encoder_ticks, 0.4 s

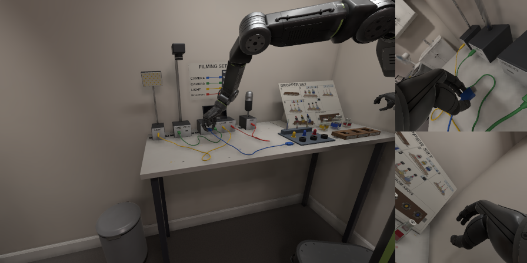R joints -23 7 0 123 0 -17 0, 461 -213 966, 72 -5 -69, 69 11 71, 30, tips 12 18 104, 20 61 105, 5 61 105, -8 33 56, -18 33 50. L joints 35 92 -81 85 54 -60 127, 263 679 893, 0 0 -100, 34 -94 0, 16, tips 13 -25 104, 20 -53 105, 5 -53 105, -9 -36 47, -18 -35 43. Torso joints 830. Base. Camera -535 620 1164, 93 14 -33, 14 -99 -4
1784,2122,2048,3452,2045,1853,2046,30,12,18,104,20,61,105,5,61,105,-8,33,56,-18,33,50,2444,3091,1128,3011,2665,1364,3496,16,13,-25,104,20,-53,105,5,-53,105,-9,-36,47,-18,-35,43,830,0,0,2048

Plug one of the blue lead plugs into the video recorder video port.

1783,2122,2048,3453,2045,1853,2046,30,12,18,104,20,61,105,5,61,105,-8,34,56,-18,33,50,2471,2962,1158,2843,2643,1350,3448,1,15,-48,95,18,-40,101,5,-41,100,-9,-36,47,-18,-35,43,830,0,0,2048
